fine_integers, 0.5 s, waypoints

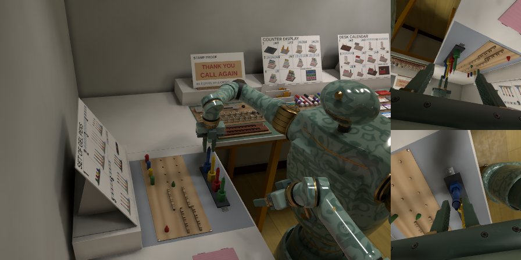R 352 -403 123, -2 0 -100, -93 36 2, 24. L 385 -7 197, -2 -71 -71, 100 -2 0, 80. Base. Camera 990 510 901, -45 -72 -53, -87 50 5
35152,-40347,12340,17667,-25789,-202,2409,38504,-688,19673,17798,17469,-7414,8000,0,0,0

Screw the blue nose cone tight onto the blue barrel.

35154,-40324,12294,29216,-11389,-241,2409,38545,-691,19703,17868,17476,-7349,8000,-3,-15,-7
